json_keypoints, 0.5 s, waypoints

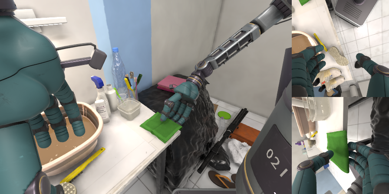R 339 -406 13, 60 51 -61, -47 -39 -79, 53, tips 0 -42 231, 37 40 234, 0 40 234, -37 41 234. L 601 1 287, 0 0 -100, -45 89 0, 126, tips 0 78 232, 37 -76 235, 0 -76 235, -37 -76 235. Camera 425 146 519, 4 -84 -54, -100 -2 -4
{"right": {"points": [267.0, -467.3, 86.9, 356.5, -391.7, 42.1, 322.2, -420.5, -15.5], "thumb": [0.0, -41.6, 231.1], "index": [36.8, 40.3, 234.0], "middle": [0.0, 39.7, 234.0], "ring": [-36.8, 40.6, 233.9]}, "left": {"points": [600.4, 0.9, 407.1, 567.9, 66.4, 287.3, 633.1, -64.1, 287.0], "thumb": [0.0, 78.5, 231.9], "index": [36.8, -76.0, 234.7], "middle": [0.0, -75.7, 234.6], "ring": [-36.8, -75.8, 234.7]}}

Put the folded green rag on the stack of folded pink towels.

{"right": {"points": [263.6, -469.9, 87.4, 350.6, -396.5, 38.5, 321.3, -421.0, -10.8], "thumb": [0.0, -36.4, 231.8], "index": [36.9, 34.5, 234.2], "middle": [0.0, 34.1, 234.0], "ring": [-36.9, 35.0, 234.1]}, "left": {"points": [600.4, 0.6, 407.2, 567.7, 66.5, 287.3, 633.2, -64.7, 287.0], "thumb": [0.0, 78.9, 231.9], "index": [36.9, -76.4, 234.7], "middle": [0.0, -76.1, 234.7], "ring": [-36.9, -76.0, 234.6]}}
